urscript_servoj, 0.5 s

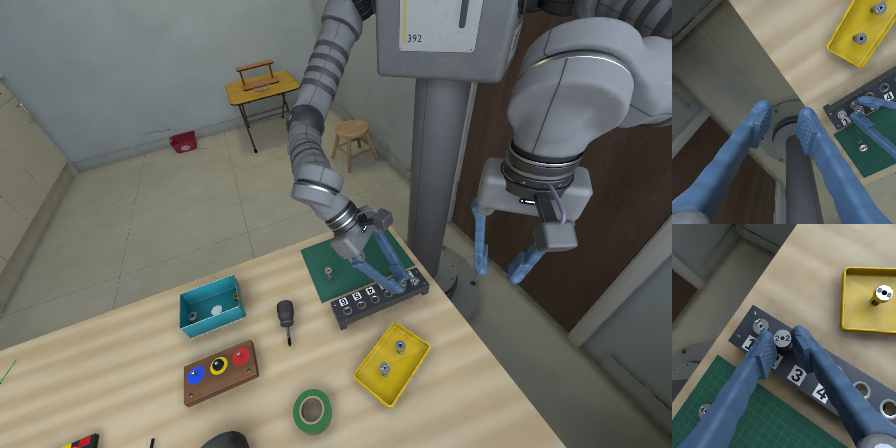R joints 46 7 -50 72 93 -91 -23, 561 105 52, -4 60 -80, 100 6 0, 17. L joints 75 44 -70 92 123 -124 96, 571 260 197, 0 0 -100, 13 -99 0, 27. Camera 899 239 564, -57 -45 -69, -52 85 -12
servoj([0.8071, 0.1173, -0.8640, 1.2575, 1.6190, -1.5846, -0.4097]) # right
rq_move(221) # right
servoj([1.3134, 0.7633, -1.2195, 1.6077, 2.1466, -2.1720, 1.6816]) # left
rq_move(200) # left

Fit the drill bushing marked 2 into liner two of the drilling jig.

servoj([1.0012, -0.0306, -1.0790, 1.1041, 1.5851, -1.8729, -0.1845]) # right
rq_move(233) # right
